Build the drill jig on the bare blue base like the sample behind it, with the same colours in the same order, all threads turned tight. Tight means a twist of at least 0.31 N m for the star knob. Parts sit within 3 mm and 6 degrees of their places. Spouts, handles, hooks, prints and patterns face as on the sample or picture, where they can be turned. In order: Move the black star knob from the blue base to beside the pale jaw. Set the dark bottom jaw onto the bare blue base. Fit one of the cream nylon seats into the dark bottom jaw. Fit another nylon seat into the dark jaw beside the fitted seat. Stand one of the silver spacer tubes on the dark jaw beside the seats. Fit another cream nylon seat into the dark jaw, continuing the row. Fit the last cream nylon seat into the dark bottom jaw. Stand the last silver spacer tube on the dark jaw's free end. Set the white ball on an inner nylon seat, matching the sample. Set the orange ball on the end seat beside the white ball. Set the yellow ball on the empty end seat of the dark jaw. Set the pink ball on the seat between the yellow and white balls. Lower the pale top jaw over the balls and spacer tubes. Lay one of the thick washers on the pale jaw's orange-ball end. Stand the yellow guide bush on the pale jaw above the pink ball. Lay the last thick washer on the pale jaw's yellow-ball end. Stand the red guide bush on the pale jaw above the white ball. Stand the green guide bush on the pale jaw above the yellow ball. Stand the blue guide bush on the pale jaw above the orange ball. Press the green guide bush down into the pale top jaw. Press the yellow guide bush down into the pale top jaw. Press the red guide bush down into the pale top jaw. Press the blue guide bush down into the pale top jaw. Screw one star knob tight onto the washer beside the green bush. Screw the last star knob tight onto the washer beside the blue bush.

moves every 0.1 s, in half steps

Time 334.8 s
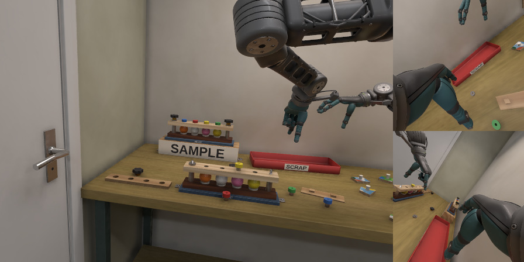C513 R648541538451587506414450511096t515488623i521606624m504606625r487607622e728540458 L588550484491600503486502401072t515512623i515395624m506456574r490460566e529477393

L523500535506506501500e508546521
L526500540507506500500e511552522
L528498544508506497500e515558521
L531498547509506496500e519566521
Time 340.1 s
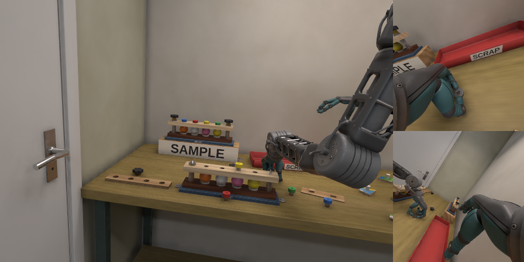C513 R648541538451587506414450511096t515488623i521606624m504606625r487607622e728540458 L584602504522597504517500401011t517473606i518437607m506456574r490460565e583543389

Lt501496499i501505499m500500497r500500497
Lm500500497r500500497
Lt500496499m500500497
Lt500495498i501507497m500500497r500499498
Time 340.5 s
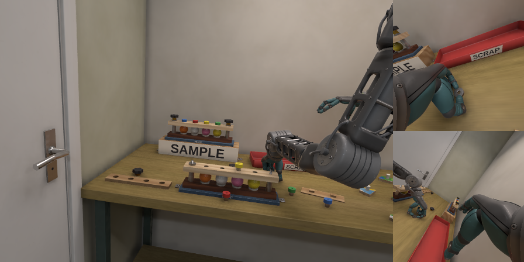C513 R648541538451587506414450511096t515488623i521606624m504606625r487607622e728540458 L584602504522597504517500401010t518472607i518437608m506456569r490460562e583543389

hold
Lt500494497i501508496m500500497r500499497
hold
Lt500493497i502509496m500500497r500499497
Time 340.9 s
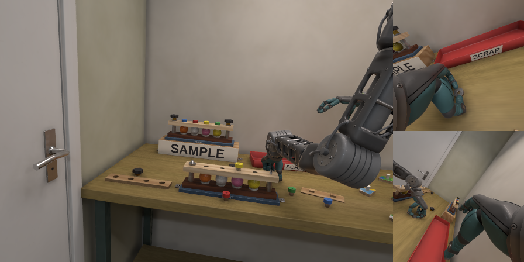C513 R648541538451587506414450511096t515488623i521606624m504606625r487607622e728540458 L584602504522597504517500401010t518471607i518437608m506456566r490458559e583543389

hold
L500492497
L500472497499500498500m500499498r500499499
L498444497
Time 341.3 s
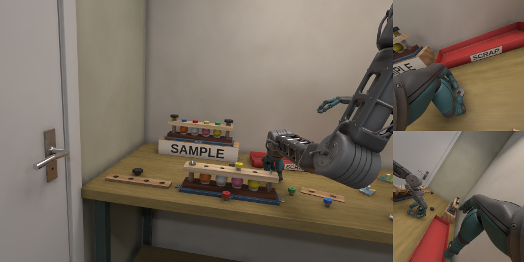C513 R649541538451587506414450511096t515488623i521606624m504606625r487607622e728540458 L584601504522597504517500401010t517471607i518437608m506456564r490458557e582543388

L494420492
L489408478
L483406463
L474414445
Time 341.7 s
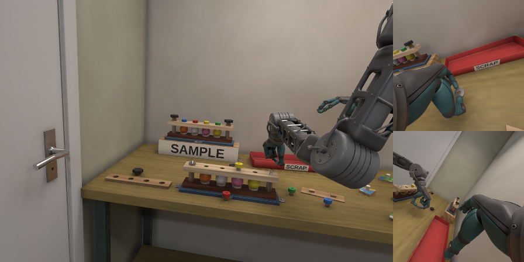C513 R649541538451587506414450511096t515488623i521606624m504606625r487607622e728540458 L582583500523597504517500401010t517471607i518437608m506455563r490457556e578541383

L466424431
L461442417499498498500
L460458408
L457474405
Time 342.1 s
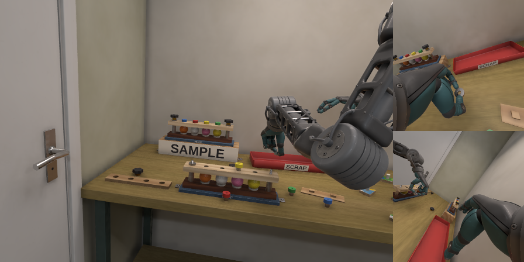C513 R649541538451587506414450511096t515488623i521606624m504606625r487607622e728540458 L575570484523597504518500402010t517471607i518437608m506455562r490457556e572534369

L456484404
L459494407e486436407
L462500414e490436416
L469510429e494444433
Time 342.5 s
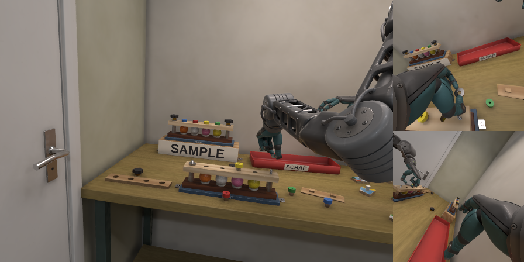C513 R648541538451587506414450511096t515488623i521606624m504606625r487607622e728540458 L567568466523597504518500402010t517471607i518437608m506455562r490457556e569522350

L475520447
L484524467
L492524486
L499520496
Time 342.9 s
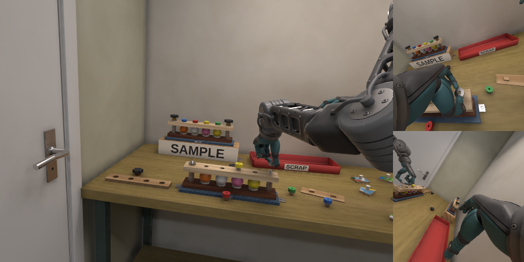C513 R649541538451587506414450511096t515488623i521606624m504606625r487607622e728540458 L563572458523597504518500402010t517471607i518437608m506455562r490457556e569516343

L500514500
hold
L500502500
hold
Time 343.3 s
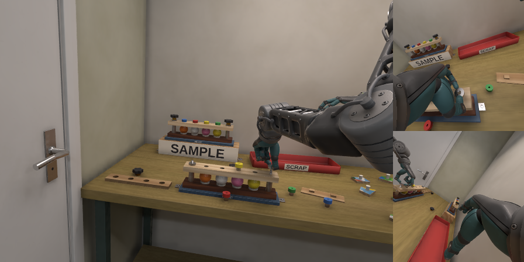C513 R648541538451587506414450511096t515488623i521606624m504606625r487607622e728540458 L563574458523597504518500402010t517471607i518437608m506455562r490457556e569516343

hold
L498498501490500500500
L495496503484500502500
L495496503487500502500
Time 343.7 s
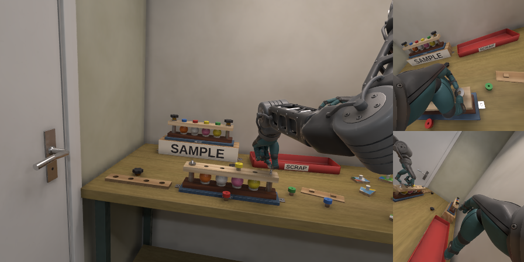C513 R649541538451587506414450511096t515488623i521606624m504606625r487607622e728540458 L563573458523597499518494402010t517471607i518437608m506455562r490457556e568517346

L498500501
hold
hold
hold
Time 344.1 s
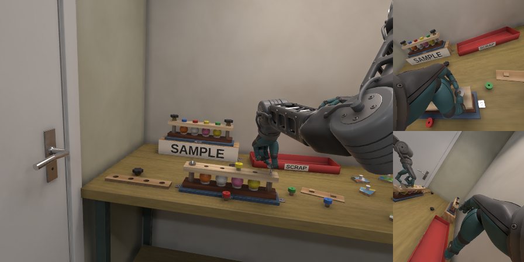C513 R648541538451587506414450511096t515488623i521606624m504606625r487607622e728540458 L563573458522597496518492402010t517471607i518437608m506455562r490457556e567518347

hold
L502502499
L502506499
L502508499
L500508500
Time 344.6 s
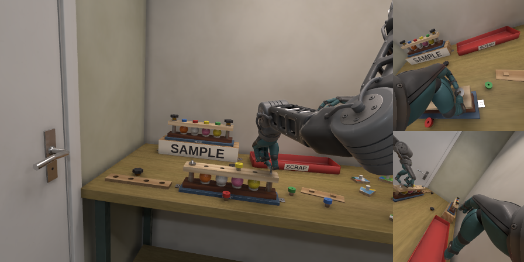C513 R649541538451587506414450511096t515488623i521606624m504606625r487607622e728540458 L563574458522597496518492402010t517471607i518437608m506455562r490457556e568518346

L500506500
L500506500
L500506500
L500506500
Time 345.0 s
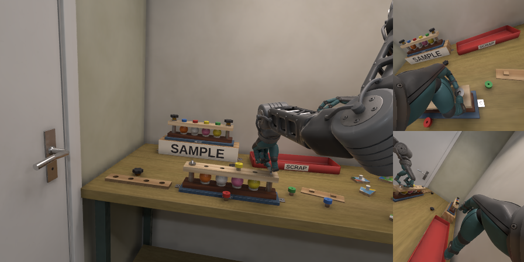C513 R648541538451587506414450511096t515488623i521606624m504606625r487607622e728540458 L563576458522597496518492402010t517471607i518437608m506455562r490457556e568518347

hold
hold
Lt502493496r500500499
hold
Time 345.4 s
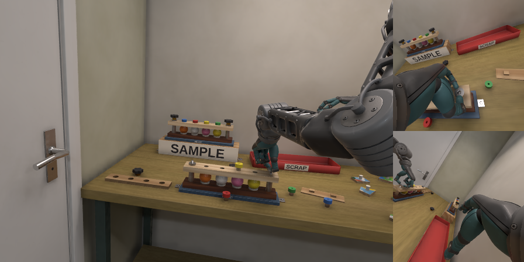C513 R648541538451587506414450511096t515488623i521606624m504606625r487607622e728540458 L563576458522597496518492402010t518471607i518437608m506455562r490457556e568519347

hold
L500508500
L500514500
L500516500
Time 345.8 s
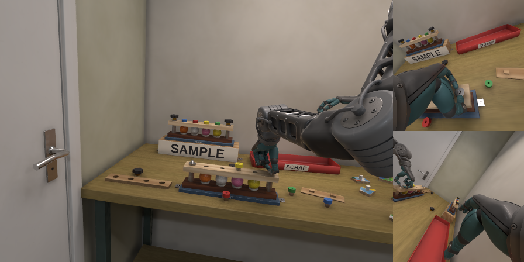C513 R648541538451587506414450511096t515488623i521606624m504606625r487607622e728540458 L563578458522597496518492402010t519471607i518437608m506455562r490457555e568519347

L500512500t500495498i501507497
Lt500498499i500502499
Lt500501500i500499500
Lt500504500i500497500
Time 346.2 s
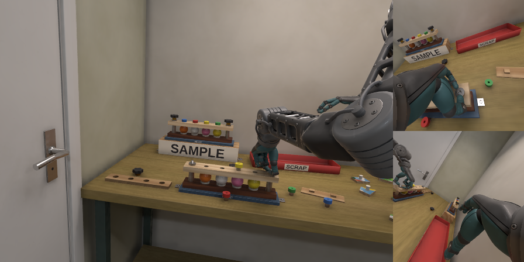C513 R648541538451587506414450511096t515488623i521606624m504606625r487607622e728540458 L563579458522597496518492402011t519472607i518436608m506455562r490457555e569519347

Lt500506501i500494500
Lt499505500i499492500m500501505r500502504
Lt498503499i499495499m500501506r500503506
Lt498501499m500499507r500502508
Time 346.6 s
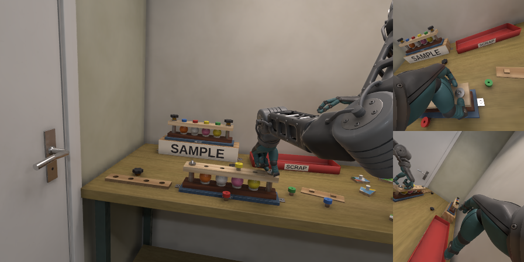C513 R648541538451587506414450511096t515488623i521606624m504606625r487607622e728540458 L563579458522597496518492402020t518478607i517429608m506456568r490459560e569519347

Lm500500506
Lm500500505r500500504
L500496500
L500482500m500500502
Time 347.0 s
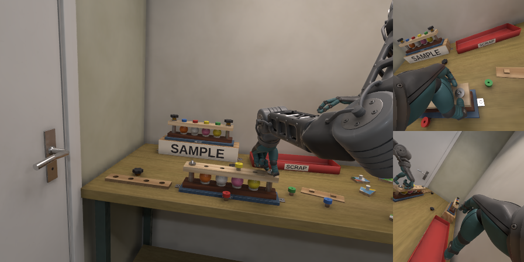C513 R649541538451587506414450511096t515488623i521606624m504606625r487607622e728540458 L563578458522597496518492402020t517478607i517429607m506456573r490460565e569519347

L498464501r500500501
L489444498
L475434496
L455442492
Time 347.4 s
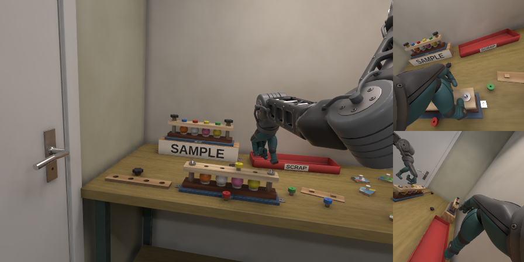C513 R649541538451587506414450511096t515488623i521606624m504606625r487607622e728540458 L560567457522597496518492402020t517478607i517429607m506456574r490460566e565515346

L440460488
L440484488
L451500490
L474506494
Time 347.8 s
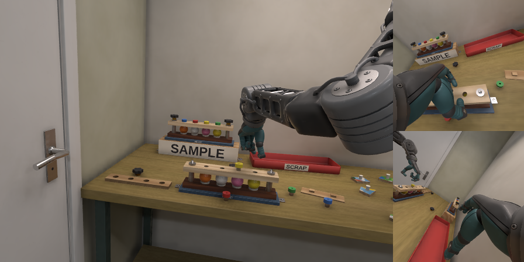C513 R648541538451587506414450511096t515488623i521606624m504606625r487607622e728540458 L550564455522597496518492402020t517478607i517429607m506456574r490460566e561510345

hold
L500500500
hold
hold
Lt500500501i499499503m500500501
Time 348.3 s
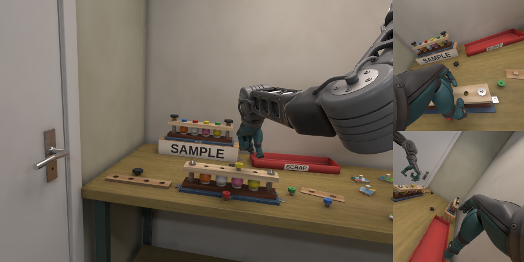C513 R648541538451587506414450511096t515488623i521606624m504606625r487607622e728540458 L549564455522597496518492402020t517478607i517429607m506456574r490460566e561510345

Lt501505509i500492511m499499512
Lt502517516i501479517m498489533
Lt499528515i503472513m499459546
Lt500527507i506477504m501445535
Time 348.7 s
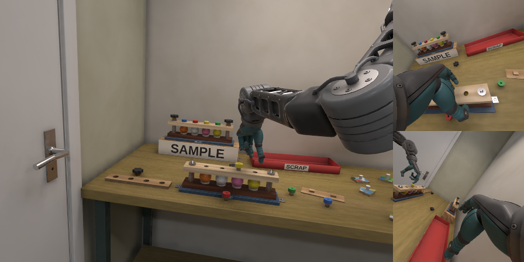C513 R648541538451587506414450511096t515488623i521606624m504606625r487607622e728540458 L549564455522597496518492402055t518495623i517406625m504444610r490460566e561510345

Lt497517500i506489499m502452515
Li504497499m502474502
Lt498503499
Lm500496500
